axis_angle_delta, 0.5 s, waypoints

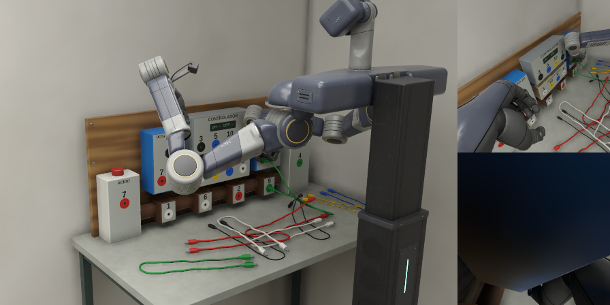R 625 -197 168, 29 6 -96, -15 -98 -10, 0, tips 14 38 104, 18 61 107, 6 45 63, -10 43 56, -22 41 51. L 422 303 423, -10 -39 -92, -86 49 -11, 23, tips 15 -27 125, 21 -66 125, 4 -66 125, -12 -67 122, -28 -69 109. Base. Camera -927 1211 769, 76 -60 -26, -62 -78 1

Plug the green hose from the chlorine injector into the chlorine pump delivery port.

right position: 1.1 0.3 0.3; rotation: -0.03 -0.60 0.80 0.9; thumb: 0.9 2.4 -1.7; index: 0.7 -2.9 -2.2; middle: 0.0 -0.1 0.1; ring: 0.0 -0.1 0.0; little: 0.0 0.0 0.0
left position: 0.2 0.0 -0.1; rotation: 0.51 0.73 0.46 0.3; thumb: 0.0 0.0 0.0; index: 0.0 0.0 0.0; middle: 0.0 -0.1 0.1; ring: 0.0 0.0 0.0; little: 0.0 0.0 0.0
base: 0.0 0.0 0.0
